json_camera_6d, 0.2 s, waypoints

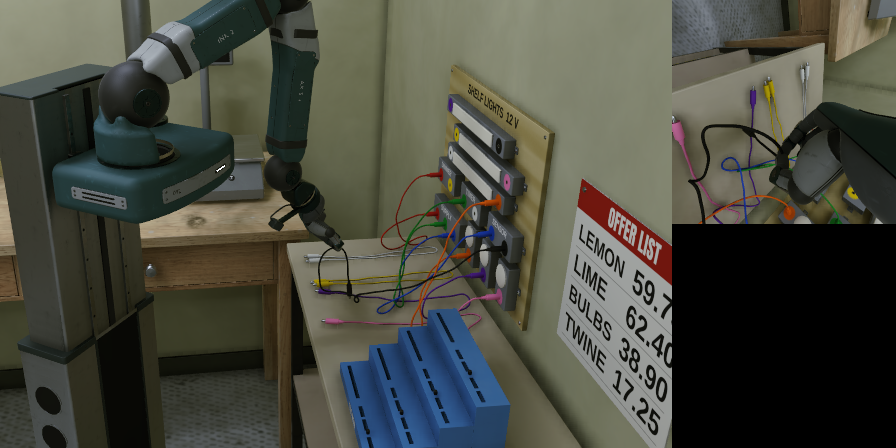R 15 57 1642, 71 70 8, -14 3 99, 0, tips 18 39 106, 19 49 108, 7 45 63. Base. Camera 854, 2 -91 -41
{"arm": {"position": [0.015, 0.057, 1.642], "rotation": [-0.690, 0.713, -0.124, -0.144, 0.033, 0.989], "gripper": 0.000, "thumb": [0.018, 0.039, 0.106], "index": [0.019, 0.049, 0.108], "middle": [0.007, 0.045, 0.063]}, "base": [0.000, 0.000, 0.000]}

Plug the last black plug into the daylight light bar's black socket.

{"arm": {"position": [0.016, 0.082, 1.631], "rotation": [-0.694, 0.714, -0.092, -0.104, 0.028, 0.994], "gripper": 0.000, "thumb": [0.019, 0.047, 0.102], "index": [0.021, 0.041, 0.102], "middle": [0.007, 0.045, 0.063]}, "base": [0.000, 0.000, 0.000]}
